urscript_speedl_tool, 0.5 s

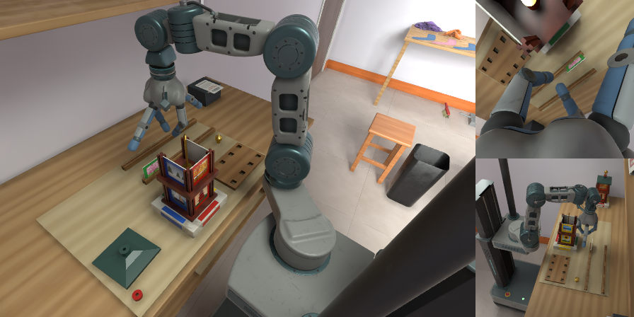R -156 447 581, 1 100 -1, -84 1 54, 13, tips 0 -16 158, 129 0 133, 0 16 158, -126 0 136. Base. Camera 655, 5 68 73, 100 -8 0

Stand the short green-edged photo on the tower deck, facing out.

speedl(in_tool([0.029, 0.096, 0.168, -0.01, 0.03, 0.02]), a=5)
rq_move(235)
set_thumb([0.000, 0.000, 0.000])
set_index([0.000, 0.000, 0.000])
set_middle([0.000, 0.000, 0.000])
set_ring([0.000, 0.000, 0.000])
set_base([0.000, 0.000, 0.000])
